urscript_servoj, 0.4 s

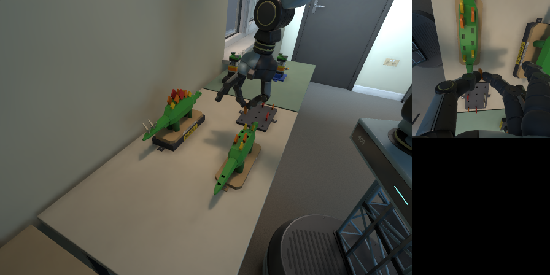R joints -20 13 -45 130 17 34 -16, 518 -171 207, 12 -4 -99, 93 -35 12, 0, tips 0 -12 175, 30 95 176, 0 10 178, -30 95 176. Torso joints 480. Base. Camera 586 510 569, 8 -79 -61, -99 -12 2
servoj([-0.3498, 0.2204, -0.7778, 2.2761, 0.2911, 0.6014, -0.2829])
rq_move(255)
set_thumb([0.000, -0.012, 0.175])
set_index([0.030, 0.095, 0.176])
set_middle([0.000, 0.010, 0.178])
set_ring([-0.030, 0.095, 0.176])
set_torso([0.480])
set_base([0.000, 0.000, 0.0000])

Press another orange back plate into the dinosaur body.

servoj([-0.4623, 0.1780, -0.7600, 2.3781, 0.2383, 0.5169, -0.1310])
set_thumb([0.000, 0.026, 0.150])
set_middle([0.000, -0.044, 0.133])
set_ring([-0.030, 0.096, 0.176])
